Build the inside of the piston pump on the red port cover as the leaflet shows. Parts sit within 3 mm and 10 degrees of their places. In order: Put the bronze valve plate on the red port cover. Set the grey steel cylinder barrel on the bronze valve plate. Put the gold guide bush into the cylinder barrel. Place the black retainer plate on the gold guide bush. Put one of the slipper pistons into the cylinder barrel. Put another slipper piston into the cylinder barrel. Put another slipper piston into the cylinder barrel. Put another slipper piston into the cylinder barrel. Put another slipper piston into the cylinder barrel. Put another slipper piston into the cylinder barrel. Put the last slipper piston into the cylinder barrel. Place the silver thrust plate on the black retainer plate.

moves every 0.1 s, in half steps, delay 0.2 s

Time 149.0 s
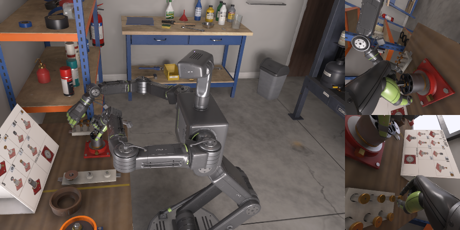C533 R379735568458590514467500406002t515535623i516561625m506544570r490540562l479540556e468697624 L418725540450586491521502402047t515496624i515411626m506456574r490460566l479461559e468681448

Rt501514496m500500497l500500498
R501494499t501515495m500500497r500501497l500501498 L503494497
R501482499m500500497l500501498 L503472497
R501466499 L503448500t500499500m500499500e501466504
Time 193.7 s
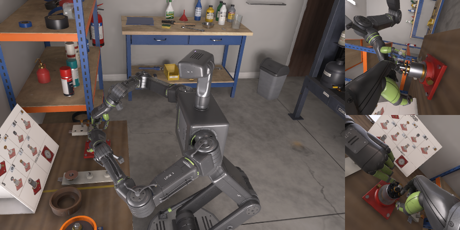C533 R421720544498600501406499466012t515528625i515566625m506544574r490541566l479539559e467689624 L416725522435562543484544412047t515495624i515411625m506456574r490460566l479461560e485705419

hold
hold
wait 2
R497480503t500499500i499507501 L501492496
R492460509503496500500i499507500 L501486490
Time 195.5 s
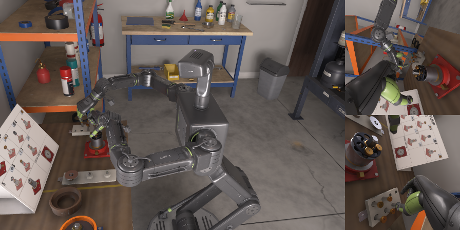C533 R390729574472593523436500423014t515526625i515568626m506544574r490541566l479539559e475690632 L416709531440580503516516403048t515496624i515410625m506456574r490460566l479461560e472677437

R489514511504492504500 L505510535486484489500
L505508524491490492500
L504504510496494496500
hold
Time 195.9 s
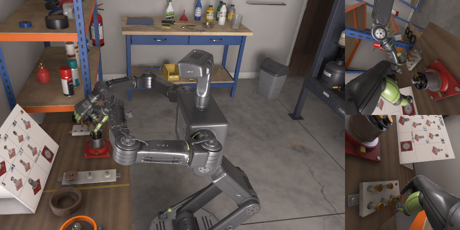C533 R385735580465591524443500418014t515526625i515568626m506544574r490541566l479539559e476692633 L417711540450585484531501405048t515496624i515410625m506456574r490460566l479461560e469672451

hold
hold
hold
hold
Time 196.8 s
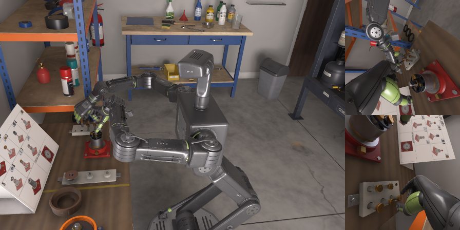C533 R385734579465591524443500418014t515526625i515568626m506544574r490541566l479539559e476692633 L417716541451586483532500405048t515496624i515410625m506456574r490460566l479461560e468675452

L503532497
L503520497
L503512497
L501504499
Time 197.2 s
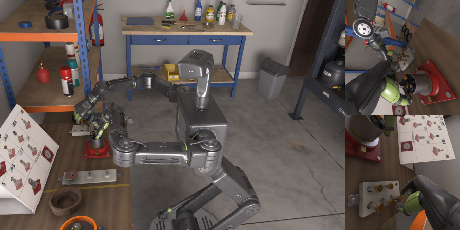C533 R385735579465591524443500418014t515526625i515568626m506544574r490541566l479539559e476692633 L417724541451586484532500405048t515496624i515410625m506456574r490460566l479461560e468680452

L501500499
hold
Lt500495500i500506500
Lt500489500i500512500
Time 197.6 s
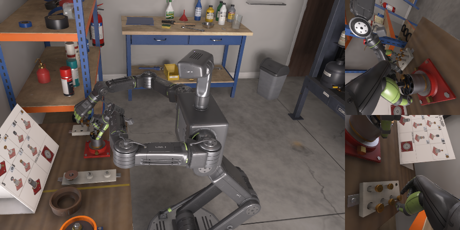C533 R385734579465591524443500418014t515526625i515568626m506544574r490541566l479539559e476692633 L417725541451586484532500405048t515496624i515410625m506456574r490460566l479461560e468680452

Lt500489500i500512500
Lt500499500i500501500
Lt500496500i500502500m500500498r500500498l500500498
Lt501491500i501507500m500500497r500500497l501500497
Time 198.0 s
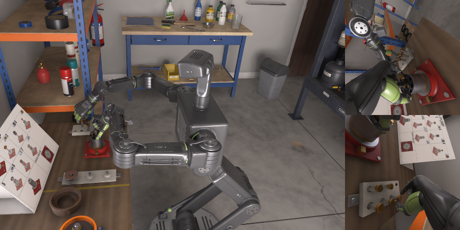C533 R385734579465591524443500418014t515526625i515568626m506544574r490541566l479539559e476692633 L417725540451586484532500405038t515491625i515419626m506456574r490460565l478461559e468680452

Lm500500497
Lt501486499i501511499m500500497r500500497l501499497
Lm500500497r500500497
Lm500500497l500500498
Lm500500497r500500497l500500498
Lt500487499m500500497l500500498
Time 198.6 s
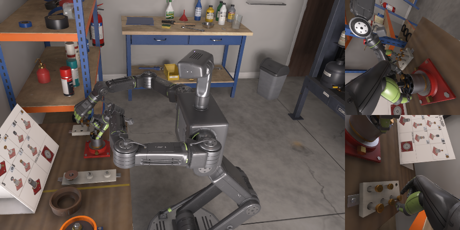C533 R385734579465591524443500418014t515526625i515568626m506544574r490541566l479539559e476692633 L417725540451586484532500405036t515490625i516420626m506456568r490460561l479460555e468680452

L503498500500496500500m500500497r500499497l500499498e500490506
L503498500500494500500e499492510
L503496500500492500500m500500497r500499498l500499498
L503498500500492500500
L503498500500494500500
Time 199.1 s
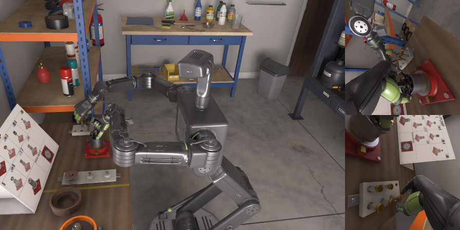C533 R385734579465591524443500418014t515526625i515568626m506544574r490541566l479539559e476692633 L417725541452586482536500407037t515490625i516420626m506456565r490459558l479459552e468679453

L503498500500494500500t501487499m500499499r499499499l500499499
L501496499501492501500
L501498499500492500500
L501498501500492500500r500498499
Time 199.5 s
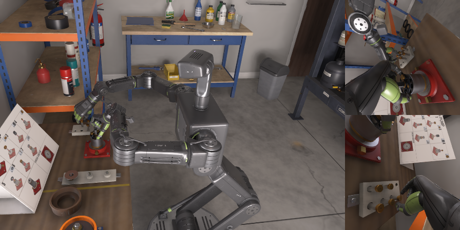C533 R385735579465591524443500418014t515526625i515568626m506544574r490541566l479539559e476692633 L417725541453586479541500409037t515490625i516420626m506455563r490458557l478458551e467679454

L501498501500494500500
L503498500500494500500
L503496500500494500500
hold
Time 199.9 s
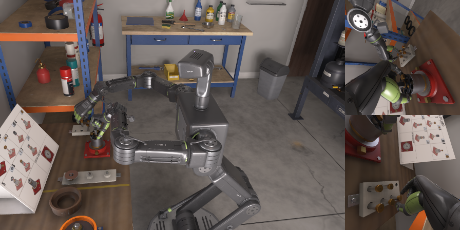C533 R385734579465591524443500418014t515526625i515568626m506544574r490541566l479539559e476692633 L417725541455586477546500411037t514490625i516420626m506455563r490457556l478458551e467679456

hold
hold
hold
hold
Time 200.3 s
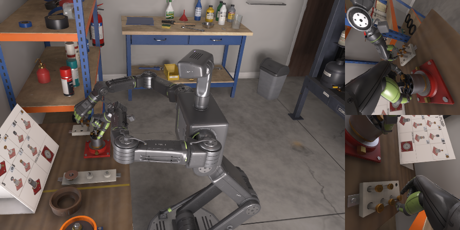C533 R385734579465591524443500418014t515526625i515568626m506544574r490541566l479539559e476692633 L417725541455586476547500412037t515490625i516420626m506455563r490457556l478458551e467679456

hold
R503498497 L501498499500498500500t501493500i500505500
R503500497501500501500t500505500i501493500 Lt501500500i500501500
Lt500502500i500498500
Rt500505500i501493500 Lt500504500i500496500
Rt500505500i500493500 Lt500506500i500490500m500501503r500501502l500501501
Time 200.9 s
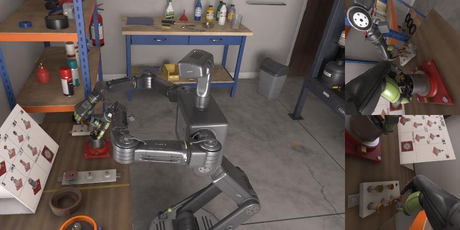C533 R385735579465590525443500418008t515530625i516563626m506544574r490541566l479539559e476692633 L417725541455586476547500412040t515492625i516419626m506455563r490457556l478458551e467679456

Rt500505500 Lt500506500i500492500m500501507r500504504l501503503
Rt501504499i501494498 Lt501502500m500502507r500501505l500501504
Rt501510496i502489495m500500498r500500498l500501498 Lm500500507r500501503l500501503
Rt502516494i503484493m501500497r500500497l501500497 Lt500498500m500500505r500499505l501501505
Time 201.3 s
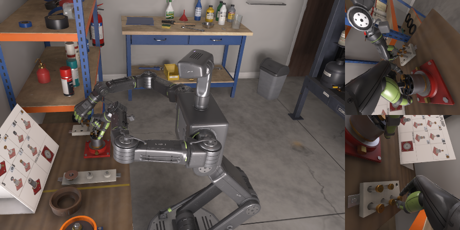C533 R385735579465590525443500418005t515532625i515559627m506544574r490541566l479539559e476692633 L417725541455586476547500412049t515498625i515411626m506457569r490460559l478460553e467679456

Rt502517494l501501497
Rt502517494i503485494m500500497r500500497l501501497 Ll501501504
Rt502517494m500500497r500500497 Lm500500501r500500502
Ri502484494m500500497l500500498
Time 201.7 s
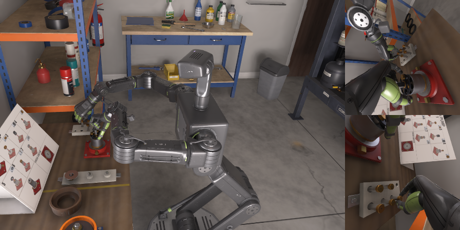C533 R385735579465590525443500418003t515532624i516558625m507544571r490541562l479540556e476692633 L417725541455586476548500412047t515496625i515411626m506457574r490459564l479461558e467679456

Rm500500497r500500497l500500498 Lr500501501
R503494497 L504494499r500501501
R503480497m500500497r500501497l500501498 L504474499
R501462499 L501452496t500501500
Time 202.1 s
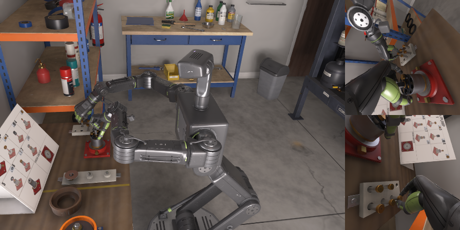C533 R385735579465590525443500418003t515533624i516559625m506544567r490540559l479540553e476692633 L417725541455586476548500412047t515496625i515411626m506457574r490460566l479461559e467679456

R501442499 L497442480t501496500i500505500m500500499r500500499
R503424497m500500497r499501499l500501499 L491448461t500501500i499499500m500499500r499500500
R507410490 L481476437501500499500t500494500i500506500m500500499r500500499l500499499
R512402481 L475508417503500497500t500501500i500498500m500500501r500500501l500499500e512508436
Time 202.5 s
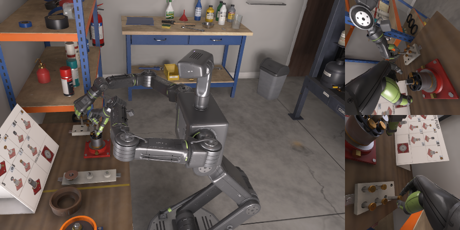C533 R385723579465590525443500418003t515533624i516559625m507544565r490542557l479541552e475689632 L416714537455586476548500412045t515495625i515413626m506456574r490460565l479461559e468673453

R522404469500502500500m500501499r500501499l500500499 L472522408503500497500
R533410454500504500500 L472524408501500496500l500500501
R544424437500504500500e481468482 L472524411501500496500
R553440426500506500500e480468478 L473526413503500497500
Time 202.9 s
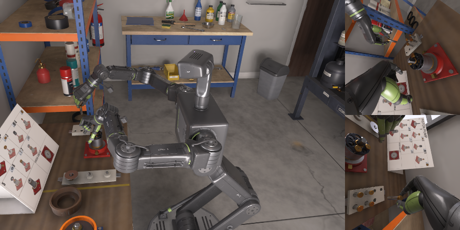C533 R390703573465590525442500419003t515533624i516559625m507545563r490543556l478542551e472683629 L409718518457587477548500412046t515495625i515411626m506456575r490460566l479461559e472677438

R558464417e478478476 L473530413503500497500
R562486413500504500500e474488469 L475540414
R560492410499504501500e471484464 L475538425501498499500
R561508411500504500500 L481548434501498496500
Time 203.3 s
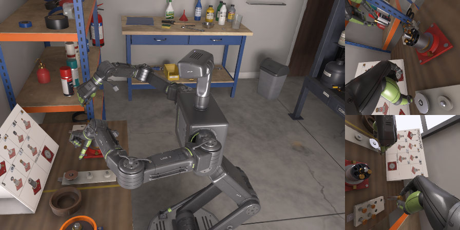C533 R402695555465590526439500421003t515533624i516559625m507545563r490543556l478542551e467677624 L403725499459589479548501412046t515495625i515411626m506456575r490460566l478461560e477682426

R560514416500504500500 L485536449
R557526421 L492528465
R543526439499502499500 L498512484
R529520459 L500502494500500500500
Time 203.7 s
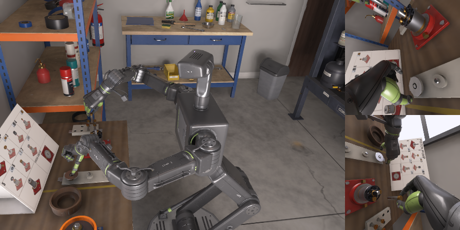C533 R415699537466590528437500422003t515533624i516559625m507545563r490543556l478542551e460676615 L399734488461590479548500412046t515495625i515411626m506456575r490460566l478461560e480687421

R517510480
hold
R503500500500500500500
hold
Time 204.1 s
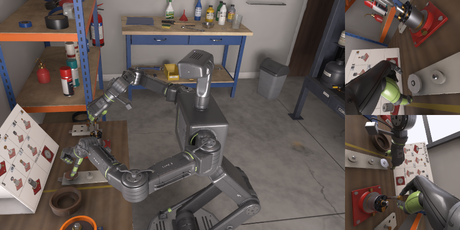C533 R419702532467590527436500423003t515533624i516559625m507545563r490543556l478542551e458677611 L399735487461590479548500412046t515495625i515411626m506456575r490460566l478461560e480688420

hold
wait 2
Rt501515495i503483493
hold
hold
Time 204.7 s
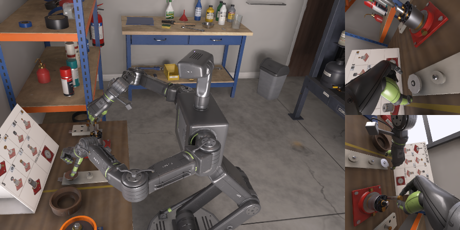C533 R419702531467590527436500423003t515533624i516559625m507545563r490543556l478542551e458677611 L399735487461590479548500412046t515495625i515411626m506456575r490460566l478461560e480687420

R503516503499500501500
R501532504497500503500
R501534504
R501526504499500501500
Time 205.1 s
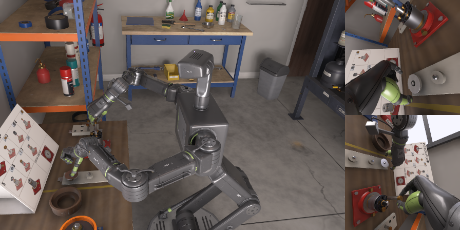C533 R419705532466590527436499423004t514532624i516558625m507545563r490543556l478542551e458679612 L399735487461590479548500412046t515495625i515411626m506456575r490460566l478461560e480687420

R501520501
R501518499
R503518497
R504518499e501506504
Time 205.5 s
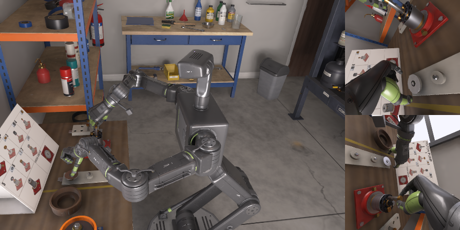C533 R419711532466590526436498423004t514532624i516558625m507545563r490543556l478542551e459682614 L399735487461590479548500412046t515495625i515411626m506456575r490460566l478461560e480687420

R503518500e501502501
R501514499
R501510499 L503498500
R503506500
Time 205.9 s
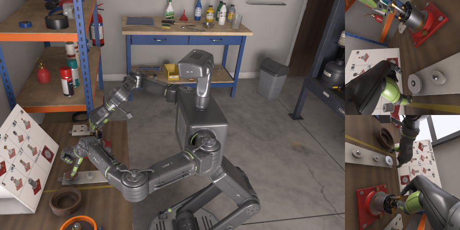C533 R419715532466590526436498423004t514532624i516558625m507545563r490543556l478542551e459683614 L399735487461590479548500412046t515495625i515411626m506456575r490460566l478461560e480687420

hold
hold
hold
Rt502508498i502492498
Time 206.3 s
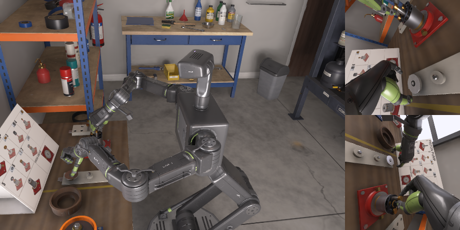C533 R419716532465590526436498423004t514532624i516558625m507545563r490543556l478542551e459684614 L399735487461590479548500412046t515495625i515411626m506456575r490460566l478461560e480687421

Rt500499500i500499500
Rt500498500i500502500
Rt500496500i499504500
Rt500497500
hold
Rt501499500i500503500m500500502r500498503l500499501
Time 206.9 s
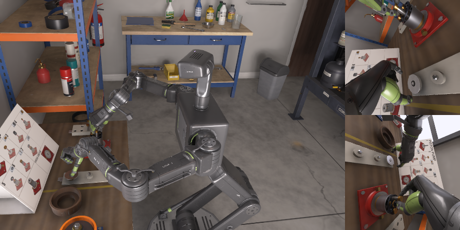C533 R419717532466590526436498423009t514529624i516561625m507545563r490543556l478542551e459684614 L399735487461590479548500412046t515495625i515411626m506456575r490460566l478461560e480687421

Ri500503500m500499507r500498506l501498505
Rm500499505r500499505l500499504
Rm500499507r500500503l500499503
R503488500499500499500m500500505r500500502l501498503
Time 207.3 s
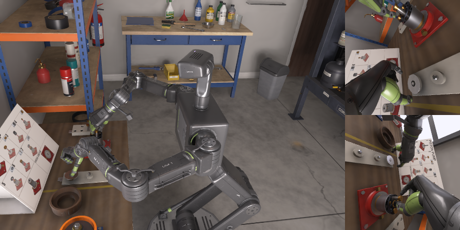C533 R419716532466590526436498423011t514528624i515565626m507544568r490541561l478540554e459684614 L399735487461590479548500412046t515495625i515411626m506456575r490460566l478461560e480687421

R504470501497500497500m499500505r500500502l501498503
R506468506496500493500r500500502
R510482510491500486500r500500502l500500502
R511492511488500483500m500500501r500500502
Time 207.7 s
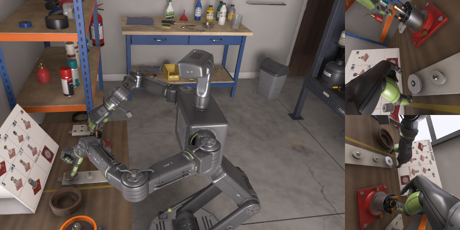C533 R419712533468592524436498423012t514528624i516566626m506544573r490541563l479538558e460682615 L399734487461590479548500412046t515495625i515411626m506456575r490460566l478461560e480687420

R510496513488500483500r500500502
R507498510491500486500l500501501
R507498504494500492500r500499501
R506498503496500496500
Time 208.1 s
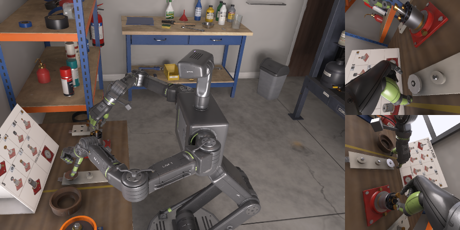C533 R421712535480597517436500423012t514528624i516566626m506544574r490541565l478538559e462683619 L399734487461590479548500412046t515495625i515411626m506456575r490460566l478461560e480687420

hold
hold
R501498499501500499500
hold
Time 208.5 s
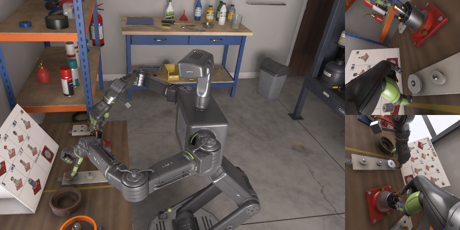C533 R422712536482597515436500423012t514528624i516566626m506544574r490540566l478539560e463683620 L399735487461590479548500412046t515495625i515411626m506456575r490460566l478461560e480687420

R503496500500500500500
R504496499
R504502499
R501514499
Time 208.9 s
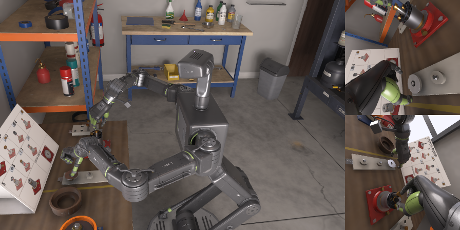C533 R422712536483597515436500423012t514528624i516566626m506544574r490540566l478539560e463683620 L399735487461590479548500412046t515495625i515411626m506456575r490460566l478461560e480687421

R501522499
R503524500
R503528503
R501530501i499501500
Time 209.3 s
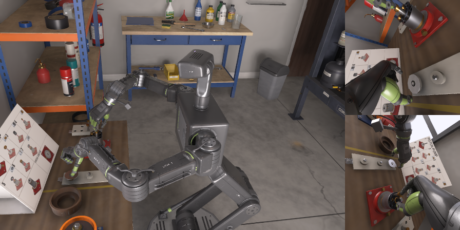C533 R422715535482597514436500423011t514528624i515565625m506544574r490540566l478539560e463685620 L399734487461590479548500412046t515495625i515411626m506456575r490460566l478461560e480687421

R501530501
R504530501
R504522501i500501500
R503514503
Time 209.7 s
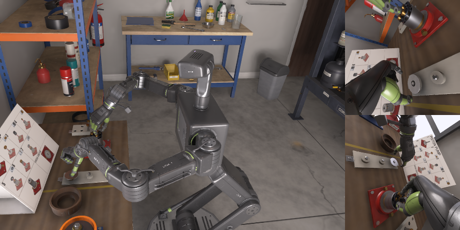C533 R422720535482597514436499423011t514528624i515566625m506544574r490540566l478539560e464687621 L399735487461590479548500412046t515495625i515411626m506456575r490460566l478461560e480687421

hold
Ri500502501
hold
R501498504
R500474506503500497500
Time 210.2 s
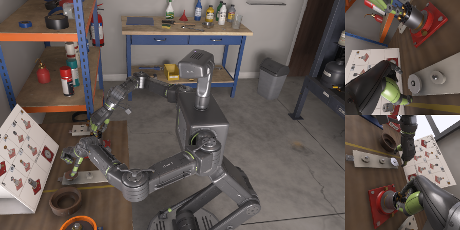C533 R422720535481597514436498423011t514528624i515565625m506544574r490540566l478539560e464688621 L399734487461590479548500412046t515495625i515411626m506456575r490460566l478461560e480687421

R485464524504496501500t501499501i500503501
R465480556506488508500i500501500
R450506577507482510500i500500499
R446520584509482511500i500499499e540506542
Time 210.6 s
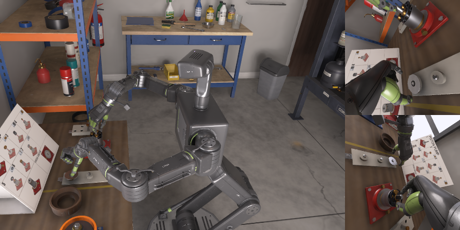C533 R417716542479596516440500420014t515527625i515568626m506544574r490540566l478539560e466686624 L399735487461590479548500412046t515495625i515411626m506456575r490460566l478461560e480687421

R445526583507482513500e540504539
R446530581507482513500
R450532574509484511500
R457536564507486510500
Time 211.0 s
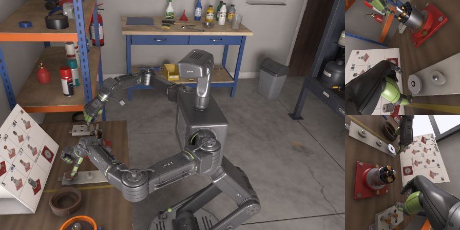C533 R404722560468593517451500413013t515527625i515567625m506544574r490540566l478539560e475688633 L399734487461590479548500412046t515495625i515411626m506456575r490460566l478461560e480687420

R470540549504490507500
R485540524501494504500
R496534507
R501524499
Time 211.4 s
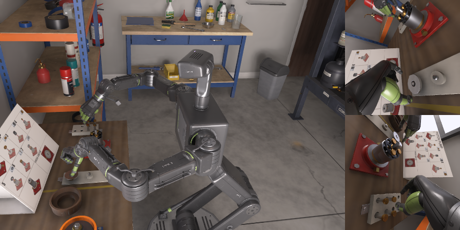C533 R396731571462591517458500409013t515527625i515567625m506544574r490540566l478539560e479691635 L399735487461590479548500412046t515495625i515411626m506456575r490460566l478461560e480687420

R503514497
R503506497
hold
R503500500
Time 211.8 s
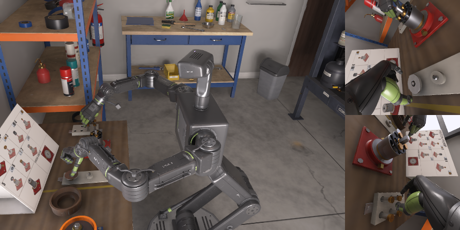C533 R396735571462591517458500409013t515527625i515567625m506544574r490540566l478539560e479692635 L399735487461590479548500412046t515495625i515411626m506456575r490460566l478461560e480687420

hold
hold
R503496497
hold
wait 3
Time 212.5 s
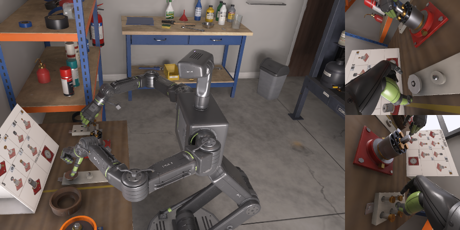C533 R396735571462591517458500409013t515527625i515567625m506544574r490540566l478539560e479692635 L399735487461590479548500412046t515495625i515411626m506456575r490460566l478461560e480687420

R503494497
R506492497t500507499i500496500
hold
Ri500496500
R501496499t500504500i500496500
Ri500496500
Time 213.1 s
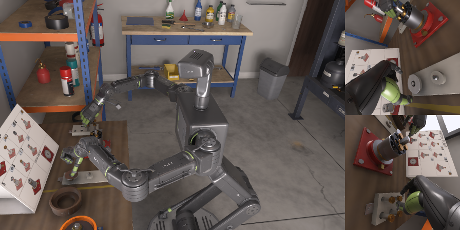C533 R397734571462591517458500409006t515532624i516564625m506544574r490540566l478539560e479692636 L399734487461590479548500412046t515495625i515411626m506456575r490460566l478461560e480687420

Rt500503500i500496500
Rt500503499i500496499
Rt500509497i501492497m500500497r500501498l501500498
Rt501514495i502487495r500500497
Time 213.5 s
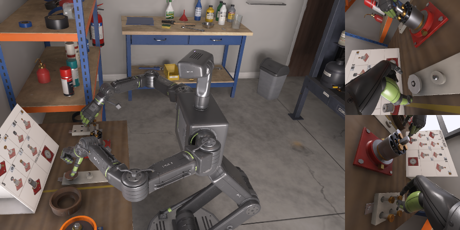C533 R396734571462591517458500409004t515534625i515562626m506544574r490540566l478539560e479692636 L399735487461590479548500412046t515495625i515411626m506456575r490460566l478461560e480687420

Ri502487495m500500497l501501497
Rt501508497i501492497m500500497r500500497
Rt500503499i500496499m500500497r500500497l501500498
Rt500499501i500501501m500500497r500500497l500500498
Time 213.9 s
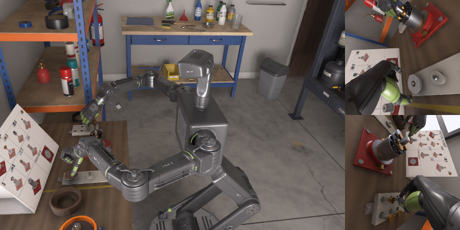C533 R397734571462591517458500409000t516542622i517554623m506544571r490540563l479540557e479692636 L399734487461590479548500412046t515495625i515411626m506456575r490460566l478461560e480687420

Rm500500497r500500497l500500498
Rt499494502i499506502m500500506r500500505l500499504
R501496499t499499500i499501500m500500505r500500504l500499504
R501484499t499503499i500497499m500500501r500501501l500500501
